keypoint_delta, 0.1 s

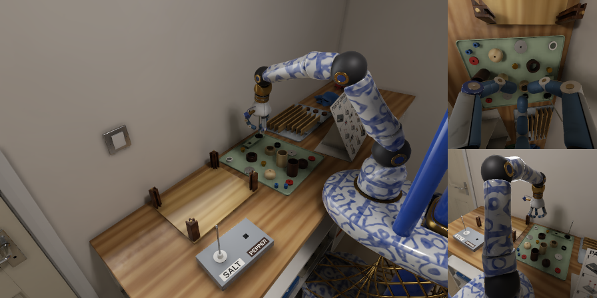R 119 585 1000, -6 99 10, -26 -11 96, 20, tips 0 -18 132, 16 9 133, -15 9 133. Base. Camera 812, -3 56 83, 100 6 0

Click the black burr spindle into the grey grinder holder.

R509506554497501503497500503t500500500i500500500m500500499 B500500500
